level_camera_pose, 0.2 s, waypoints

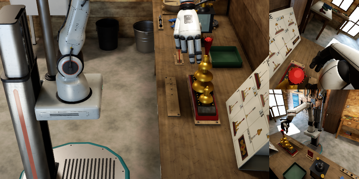R 253 783 1396, 15 99 1, -13 3 -99, 49, tips 21 31 177, 34 101 178, 9 101 178, -14 56 92, -30 56 83. Base. Camera 1040, -1 57 82, 100 1 0
R563696599515599501487503401049t500500500i500500500m500500500r500500500l500500500 B500500500

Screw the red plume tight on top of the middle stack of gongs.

R559696588525597498477504403049t499500500r500501500l500499502
